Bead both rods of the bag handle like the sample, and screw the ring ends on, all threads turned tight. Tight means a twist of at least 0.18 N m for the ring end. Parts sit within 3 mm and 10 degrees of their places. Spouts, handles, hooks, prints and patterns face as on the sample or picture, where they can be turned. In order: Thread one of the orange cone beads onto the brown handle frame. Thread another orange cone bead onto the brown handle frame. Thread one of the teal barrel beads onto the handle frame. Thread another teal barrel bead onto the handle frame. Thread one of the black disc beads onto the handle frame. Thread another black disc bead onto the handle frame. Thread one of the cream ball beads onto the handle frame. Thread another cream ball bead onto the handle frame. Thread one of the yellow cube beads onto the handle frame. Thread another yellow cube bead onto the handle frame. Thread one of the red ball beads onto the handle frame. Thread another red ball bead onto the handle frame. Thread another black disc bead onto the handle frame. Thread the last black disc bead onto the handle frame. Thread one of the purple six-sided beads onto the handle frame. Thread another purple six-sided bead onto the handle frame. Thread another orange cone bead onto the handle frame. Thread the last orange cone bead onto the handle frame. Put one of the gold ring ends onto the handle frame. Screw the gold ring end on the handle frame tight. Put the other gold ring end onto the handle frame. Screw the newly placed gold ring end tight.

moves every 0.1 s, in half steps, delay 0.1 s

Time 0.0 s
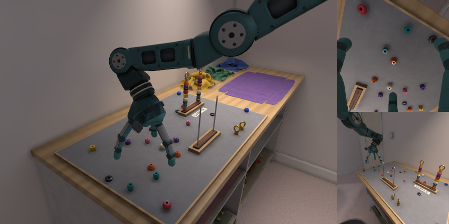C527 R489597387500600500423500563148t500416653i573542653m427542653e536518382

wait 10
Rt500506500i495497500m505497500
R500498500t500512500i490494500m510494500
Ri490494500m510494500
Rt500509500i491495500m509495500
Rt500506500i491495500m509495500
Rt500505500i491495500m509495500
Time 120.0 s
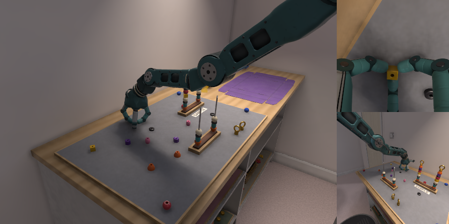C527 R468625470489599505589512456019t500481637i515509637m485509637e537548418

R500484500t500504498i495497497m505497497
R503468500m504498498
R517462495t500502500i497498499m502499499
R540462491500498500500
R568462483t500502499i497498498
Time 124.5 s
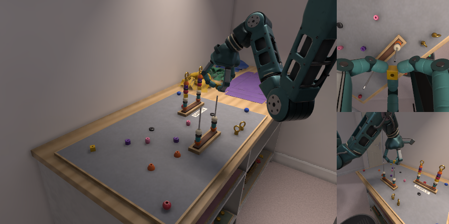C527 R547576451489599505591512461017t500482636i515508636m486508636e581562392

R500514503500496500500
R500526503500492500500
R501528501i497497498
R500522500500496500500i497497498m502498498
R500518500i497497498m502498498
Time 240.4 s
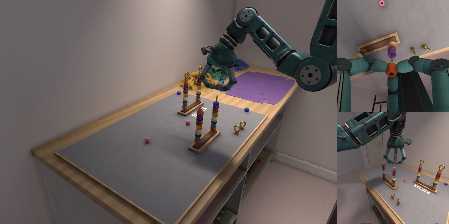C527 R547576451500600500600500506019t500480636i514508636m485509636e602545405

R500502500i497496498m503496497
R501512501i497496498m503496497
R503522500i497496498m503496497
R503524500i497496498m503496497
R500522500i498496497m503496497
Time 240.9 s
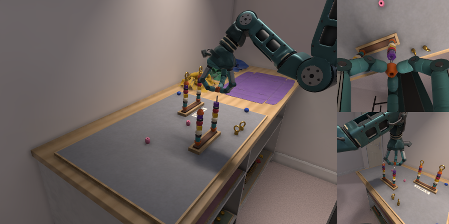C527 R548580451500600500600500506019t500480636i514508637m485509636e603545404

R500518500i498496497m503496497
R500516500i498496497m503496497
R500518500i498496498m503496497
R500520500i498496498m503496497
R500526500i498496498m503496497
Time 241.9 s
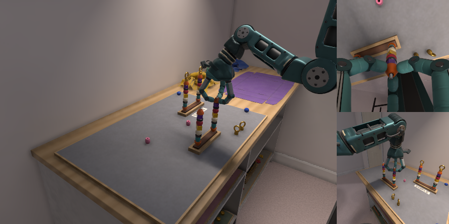C527 R548589451500600500600500506019t500480636i514508636m485509636e605545402

Rt500503499i498497499m502497499
R500498500t500501500i499499500m501499500
R500494500t500499500i501500500m499500500
R500480500500498500500t500498500i501501500m499501500
R500464500500494500500t500497500i502501500m498501500
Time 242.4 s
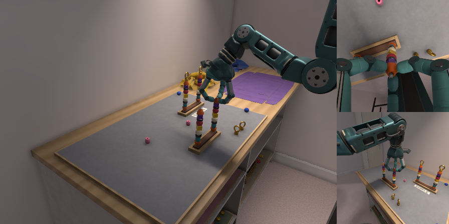C527 R548587451500600500600500507020t500480636i514508636m485509637e604545402

R504454496501490501500t500494500i507504500m494503500
R512458489503486500500t500493500i509505500m492504500
R530492471501480499500t500495500
R547528456501476499500
R558556457503474500500
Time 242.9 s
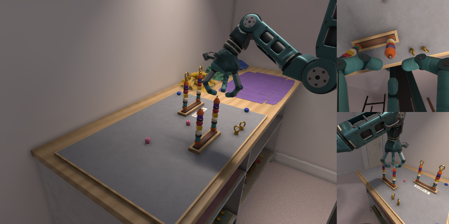C527 R552581447500600501598500519036t500472636i522513636m477513637e605545401

R561570473504472499500
R558576502504472499500
R552576531504472499500
R546574555503472497500
R539570562503472497500
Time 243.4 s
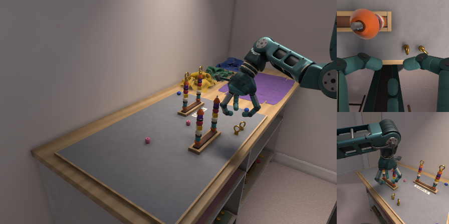C527 R567600447499600505591498543038t500472636i524514637m476514637e610545390

R526556544504476499500
R513542521503484500500
R505522506
R501506501501498499500
hold
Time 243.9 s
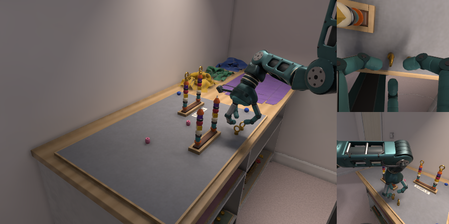C527 R571611455499600507583497555038t500472636i524514637m476514637e606545398

hold
R500524500
R499546499
R499556499
R500554500
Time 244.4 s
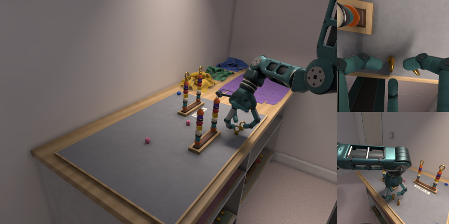C527 R571617455500600507583497556038t500472636i524514637m476514637e606545398

R500542500
R500526500
R500512500
hold
hold
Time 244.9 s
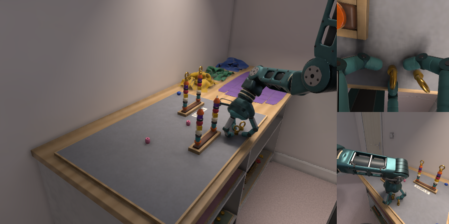C527 R571625454499600507583497556038t500472636i524514637m476514636e605545401

Rt500504500i497499500m502499500
Rt500506500i496497500m504498500
hold
Rt500504500i496497500m504498500
Rt500503500i496497500m504498500
Ri496497500m504498500
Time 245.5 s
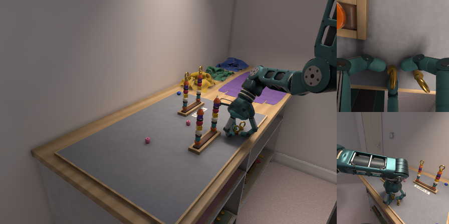C527 R571625455500600507583497556027t500478636i519511637m480511636e605545401

Rt500503500i495497500m504498500
Rt500504500i495497500m504498500
Rt500504500i495497500m504498500
Rt500504500i495497500m504498500
Rt500504500i495497500m504497500
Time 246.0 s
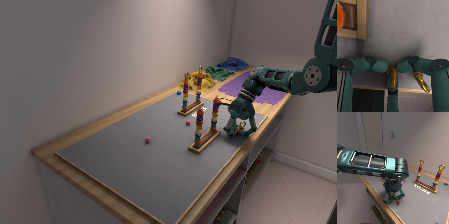C527 R571625454499600507583497556015t500483637i512507637m486508637e605545401

Rt500500499i499499499m501500500
Rt500502498i496498496m503498497
Rt500503496i494497494m505497495
R500498500t500504498m505497496
R500478500t500503498i495497497
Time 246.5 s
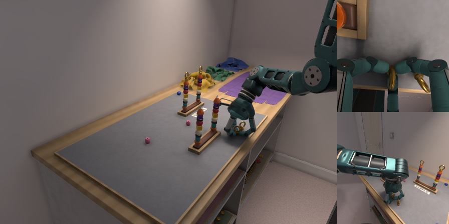C527 R571625454500600507583497556012t500484636i511506636m487507636e605545401

R500454500500502500500
R500420500500506500500
R500396500500508500500i496497497
R500384500500508500500
R497386500500508500500
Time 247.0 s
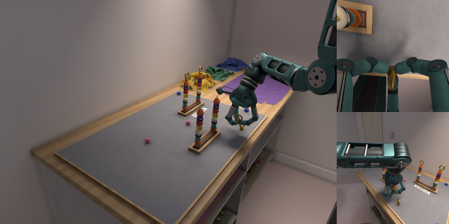C527 R571607455500600507585496552012t500484636i511506636m487507636e606545396

R486396502500506500500
R471406504499504499500
R450418504
R429430504
R408446504499498501500
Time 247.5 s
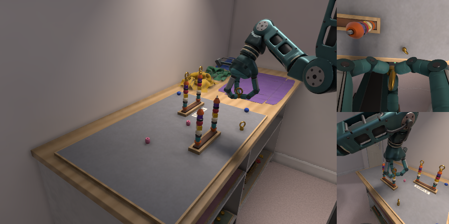C527 R564582455501600507587496549012t500484636i511506636m487507636e603545404

R395458505499494501500
R388470506499492501500
R382480506500488500500
R382488506501486501500
R382494506500482503500
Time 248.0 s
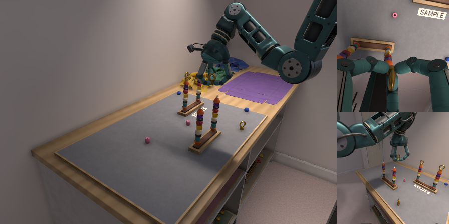C527 R536573456501600507584496555012t500484636i511506636m487507636e588542419

R383498507500478503500
R383498507500476503500
R381500507500474503500
R382500506500472503500
R386502507501470501500
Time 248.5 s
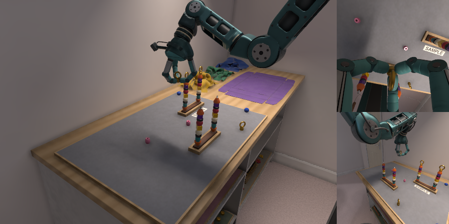C527 R508573458499600507572496569012t500484636i511506636m487507636e571534428

R398506508501472501500
R430514506500478503500
R466518504500486503500
R491514502
hold
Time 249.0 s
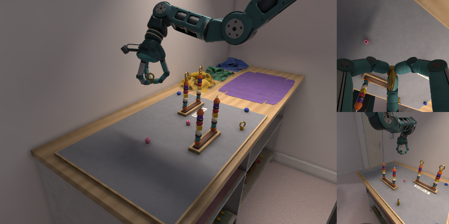C527 R486575459497600506556496583012t500484636i511506636m487507636e553520434

R503502500
hold
hold
hold
B497500500
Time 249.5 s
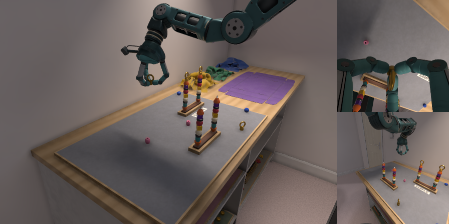C527 R486576459497600506556497583012t500484636i511506636m487507636e554521434

Rm504496497 B487500500
Rm504496497 B472500500
Rm503496497 B458500500
Ri497497498m503496498 B447500499
Ri497497498m503496498 B440500499
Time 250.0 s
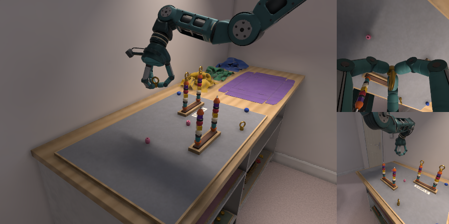C527 R495577452497600506556497583012t500484636i511506636m487507636e566521425

Ri497497498m503496498 B437500499
Ri496497497m504496497 B438500499
Ri496497497m504496497 B442500499
Ri496497497m504496497 B450500500
Ri497497497m504496497 B462500500
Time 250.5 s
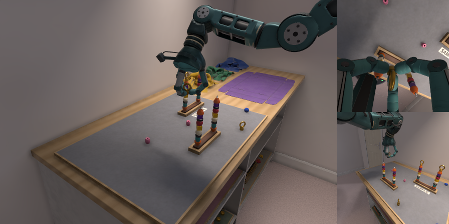C527 R520576435496600507556497583012t500484636i511506636m487507636e587521410

Ri497497497m504496497 B476500500
Ri497497498m504496497
Ri497497498m504496497
Rt500503498i496497498m503496497
R496502504499500499500t500502499i498497499m502497498
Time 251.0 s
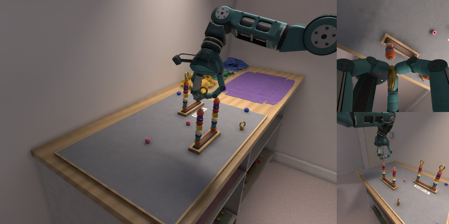C527 R529576428496600507556497583012t500484636i511506636m487507636e596521404

Ri498497499m502497498
Ri498497498m502497498
Ri498497498m502497498
Ri498497498m502497498
Ri498497498m502497498
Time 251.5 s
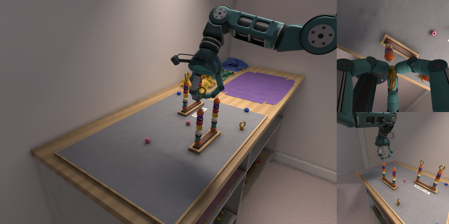C527 R529575428497600506556497583012t500484636i511506637m487507636e596521404

Ri498497498m502497498
Ri498497498m502497498
R503498495i498497498m502497498
R506498492i498497498m502497498
R505500490500498500500i498497498m502497498
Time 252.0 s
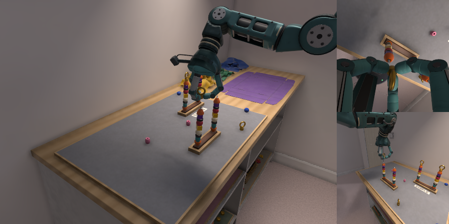C527 R529576428497600506556497583012t500484636i511506636m487507636e596521404

R502502496i498497498m502497498
Ri498497498m502497498
Ri498497498m502497498
Ri498497498m502497498
R500502500i498497498m502497498
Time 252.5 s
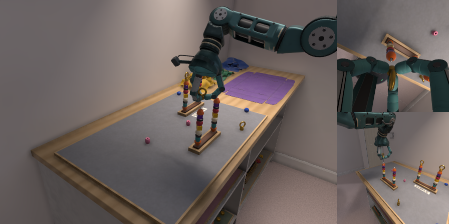C527 R529576427497600506556497583012t500484636i511506636m487507636e597522403

R500506500i498497498m502497498
R499510501i498497498m502497498
R500512503i498497498m502497498
R500512503500502500500i498497498m502497498
R500512500i498497498m502497498
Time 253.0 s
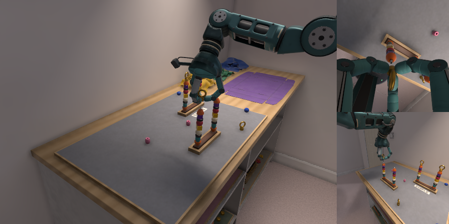C527 R529578427497600506556497583012t500484636i511506636m487507636e597521403

R501512499i498497498m502497498
R500512500i498497498m502497498
R500512500i498497498m502497498
R500500500i498497498m502497498
Ri498497499m502497499
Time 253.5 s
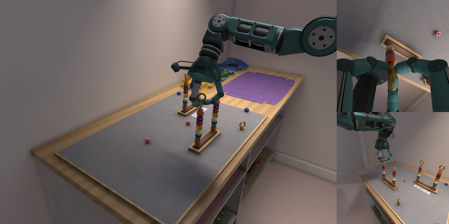C527 R529581427497600506556497583012t500484636i511506636m487507636e597522403

Ri498497499m502497499
Ri498497498m502497498
Ri498497498m502497498
Ri498497498m502497498
Ri498497498m502497498
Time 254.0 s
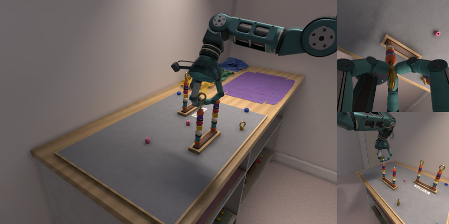C527 R529580427497600506556497583012t500484636i511506636m487507636e597522403

R499496501i498497498m502497498
R500490500i498497498m502497498
R500490500i498497498m502497498
Ri498497498m502497498
Ri498497498m502497498
Ri498497499m502497498
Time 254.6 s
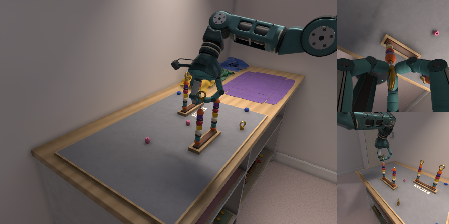C527 R529579427497600506556497583012t500484636i511506636m487507636e597522403

Ri498497499m502497498
R500492500i498497499m502497498
R500482500i498497498m502497498
R500480500i498497498m502497498
Ri498497498m502497498
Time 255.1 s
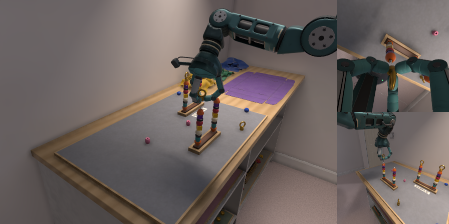C527 R529576427497600506556497583012t500484636i511506637m487507636e597521403

Ri498497498m502497498
Ri498497498m502497498
Ri498497498m502497498
R500502500i498497498m502497498
R500508500500498500500i498497498m502497498
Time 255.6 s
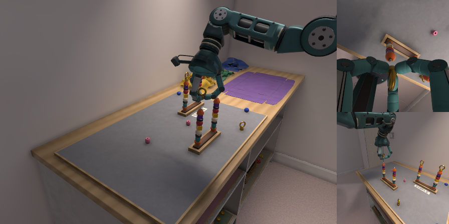C527 R529576428497600506556497583012t500484636i511506636m487507636e597521403

R500510500i498497498m502497498
R500512500500498500500i498497498m502497498
R500512500500498500500i498497498m502497498
R500512500i498497498m502497498
R500510500i498497498m502497498
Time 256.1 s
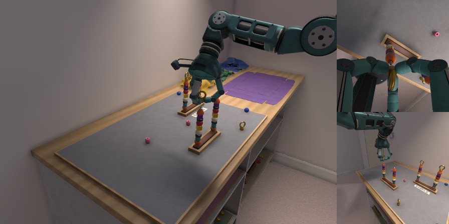C527 R529579427497600506555497584012t500484636i511506636m487507636e596521403

R500510500i498497498m502497498
R500512500i498497498m502497498
R500512500i498497498m502497498
R500512500i498497498m502497498
R500512500t500503498i498497498m502497498
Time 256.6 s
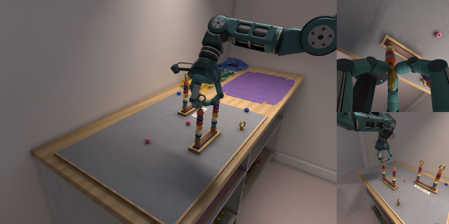C527 R529582428497600506555497584012t500484636i511506636m487507636e596521403

R500512500i498497498m502497498
R500510500i498497499m502497499
R500512500i498497499m502497499
R500510500i498497499m502497499
Ri498497498m502497498
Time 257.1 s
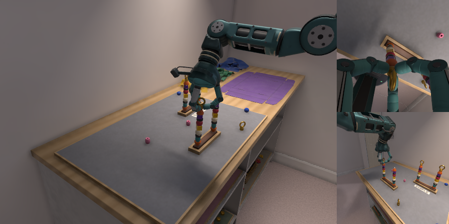C527 R529585427497600506555497584012t500484635i511506636m487507636e596521403

Ri497496498m503496498
Ri497496497m503496498
Ri496496497m503496498
R501504501500518500500t500504498i494494495m505494496
R501504501500552500500t500505497i493494495m506494495
R503504500500578500500i494494495m506494495
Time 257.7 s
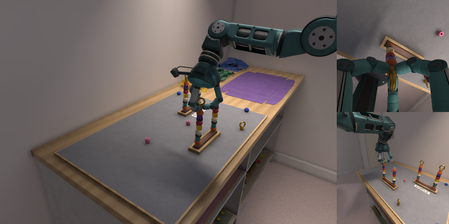C527 R529585428498600507567497574011t500485635i510506635m487507635e598523402

R503504500500588500500i494494496m506494496
R503504500500588500500i494494496m506494496
R501502499500590500500i495494496m506494496
R501502499500590500500i495494496m507494496
R501504499500590500500i495494495m507494495
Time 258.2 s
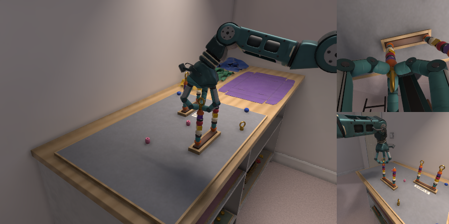C527 R530585427503600506600496505011t500485635i510506636m487507635e604530394

R500502500501570501500i494494495m507493495
R500502500501536501500i495494495m507493495
Ri495494496m507493495
Rt500504498i495494496m507493495
Ri495495496m507493495
Rt500502499i497497498m504497498
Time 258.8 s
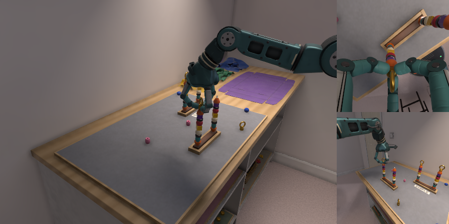C527 R530585427504600505597497474011t500485635i510506636m487507635e604531392

Rt500500499i499500500m501500500
Rt500499500i501500500m499500500
Rt500498500i501501500m499501500
Rt500498500i502501500m498501500
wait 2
Rt500501500
R500500500499476496500t500501500i501501500
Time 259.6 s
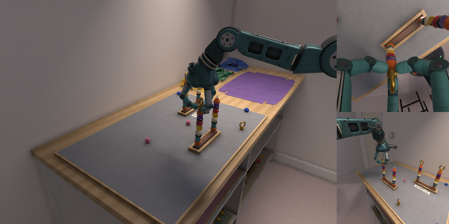C527 R530585427504600505597497474016t500482635i512507636m485509636e604531392

R500500500498434491500t500500501i503502500
R499500499498400489500t500499501
R497500500498386486500
R497498500501380486500
R499498501502380487500
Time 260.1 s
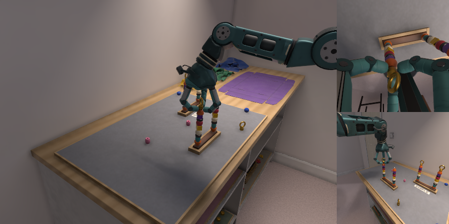C527 R530586427509599508593489534019t500482636i515509636m485509636e599526397

R500498500506382489500m499500501
R497498500508382491500
R499498499509382492500
R500498500506384498500
R500500500501384499500
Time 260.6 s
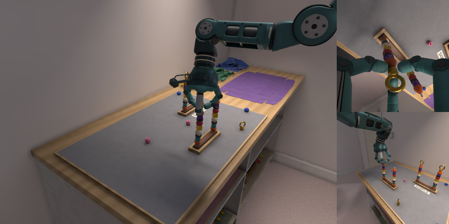C527 R529585427501597523504477597019t500482636i515509636m484509636e587513402

R499500501500386500500
R499498501500386500500
R500500500500386500500
R499500499499384499500
R499498499500384500500
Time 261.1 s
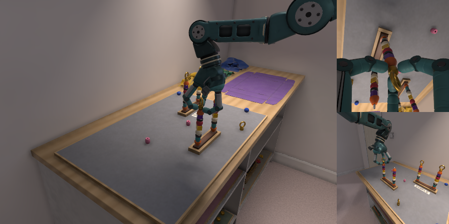C527 R529585428481597513419477554020t500482636i516509636m484509636e583508402

R499498499500386500500
R500500497501386499500
R499498499500384500500
R501500499500384500500
R501500499500386500500
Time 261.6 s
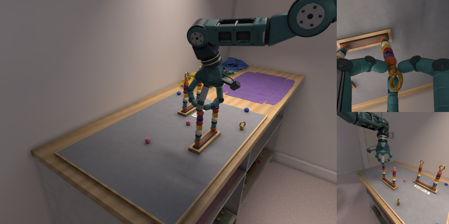C527 R529585427479597490412477458020t500482636i516509636m484509636e584512399

R500500497500386500500
R499500499501386501500
R501500499501384501500
R501500501503406500500
R501500501501450499500
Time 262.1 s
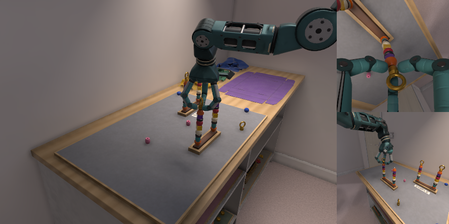C527 R529585426495597477481477404020t500482636i516509636m484509636e589517396

R500500500500484500500
hold
hold
Rt500505500i496498500m504498500
R501500499
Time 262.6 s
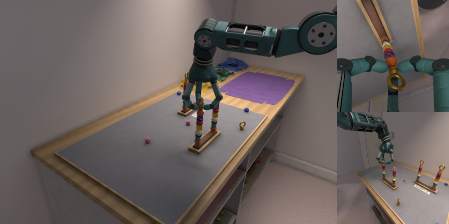C527 R529585426501597478503478403019t500482636i516509636m484509636e590519396

Rm504497500
Rt500499500i499500500m501500499
Rt500501498i496498497m504498497
Rt500504496i493496494m507496494
Rt500507496i491495493m509495493
Rt500506497
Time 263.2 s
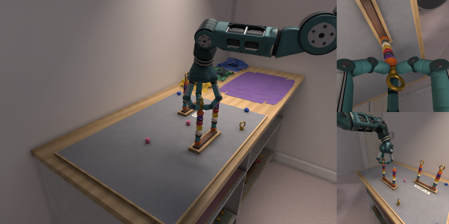C527 R529585426501597478503478403011t500486635i512507635m488507635e590519396

R500498500500522500500i492495495m508495495
R500498500500566500500t500504498
R500498500500600500500
R500500500500614500500
R500500500500616500500
